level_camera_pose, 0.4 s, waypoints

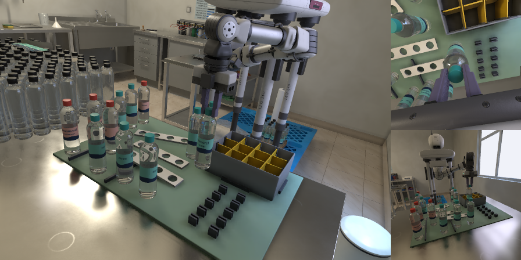R 69 263 685, 0 100 0, 83 0 -56, 25. Base. Camera 513, 5 43 90, 99 -11 0
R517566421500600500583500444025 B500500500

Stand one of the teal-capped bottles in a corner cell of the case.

R540550410500600500583500444000
